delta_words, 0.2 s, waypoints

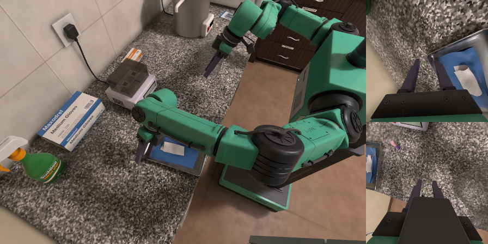R 98 513 540, -40 91 -7, 23 17 96, 28. L -132 595 221, -34 88 -33, 62 47 63, 38. Camera 1485, 0 86 52, 100 0 0

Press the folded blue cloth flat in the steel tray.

R left 1 L right 2 down 2 away 3 tipaway 0 open 1
